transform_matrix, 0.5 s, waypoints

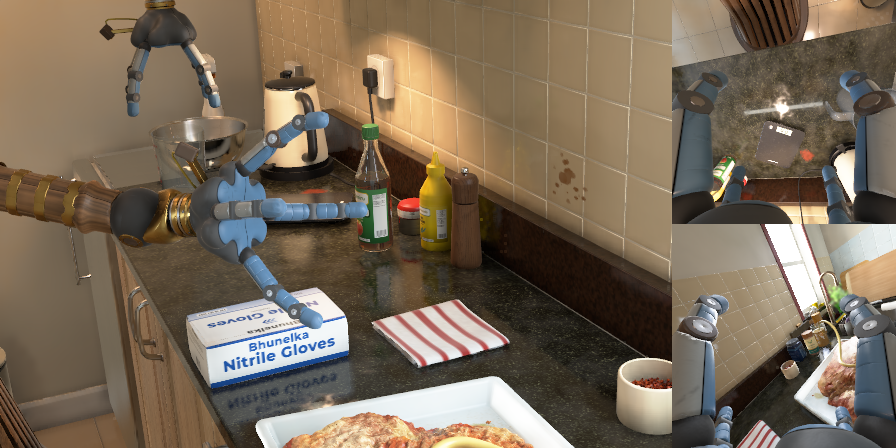R 429 -717 282, 67 -73 14, -15 -32 -94, 195, tips 0 -109 179, 109 0 179, 0 138 161, -138 0 161. L 434 128 263, -1 -8 -100, -58 81 -6, 195, tips 0 110 179, 110 0 179, 0 -110 179, -110 0 179. Camera 45 -1793 674, 33 88 -34, 93 -37 -6
right matrix: -0.724 -0.154 0.673 0.429 -0.609 -0.318 -0.727 -0.717 0.325 -0.936 0.136 0.282; gripper: 0.195; thumb: 0.000 -0.109 0.179; index: 0.109 0.000 0.179; middle: 0.000 0.138 0.161; ring: -0.138 0.000 0.161
left matrix: -0.812 -0.583 -0.015 0.434 -0.580 0.810 -0.085 0.128 0.061 -0.060 -0.996 0.263; gripper: 0.195; thumb: 0.000 0.110 0.179; index: 0.110 0.000 0.179; middle: 0.000 -0.110 0.179; ring: -0.110 0.000 0.179

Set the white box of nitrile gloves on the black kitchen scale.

right matrix: -0.263 -0.427 0.865 0.423 -0.754 -0.468 -0.460 -0.644 0.602 -0.774 -0.199 0.262; thumb: 0.000 -0.110 0.179; middle: 0.000 0.139 0.161; ring: -0.139 0.000 0.161
left matrix: -0.812 -0.583 -0.016 0.423 -0.580 0.810 -0.084 0.147 0.062 -0.059 -0.996 0.263
